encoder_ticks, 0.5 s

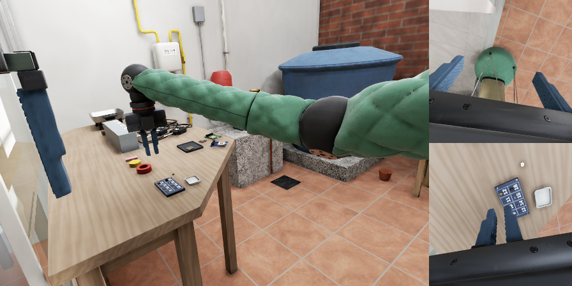R joints 66 23 -47 62 54 -105 39, 1010 -248 921, 0 0 -100, -25 -97 0, 14. L joints 87 38 -73 131 -82 103 -87, 539 62 1096, 0 0 -100, 0 -100 0, 110. Torso joints 658. Camera 344 3 1165, 76 -56 -33, -62 -78 -10
2803,2310,1508,2750,2662,851,2497,14,3036,2483,1216,3538,1109,3219,1061,110,658

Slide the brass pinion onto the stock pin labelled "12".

done
